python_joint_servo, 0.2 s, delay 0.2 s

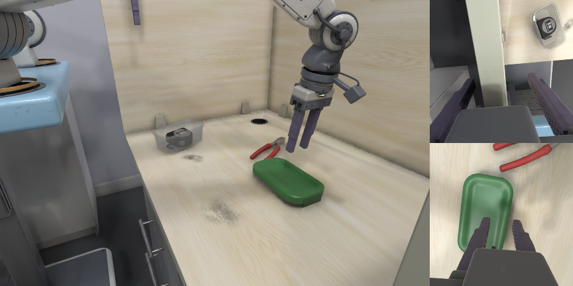R joints 16 63 62 9 60 -116, 815 -303 90, -4 16 -99, 100 8 -3, 33. L joints 4 -4 117 0 67 -4, 574 204 363, 0 0 -100, 0 -100 0, 80. Torso joints 705. Camera 419 -707 340, 38 83 -41, 90 -43 -2
right.servo_j([0.280, 1.107, 1.083, 0.166, 1.046, -2.022])
right.gripper.move(0.033)
left.servo_j([0.066, -0.072, 2.036, 0.000, 1.177, -0.066])
left.gripper.move(0.080)
torso.move(0.705)

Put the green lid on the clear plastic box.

right.servo_j([0.236, 1.132, 1.134, -0.002, 0.879, -1.803])
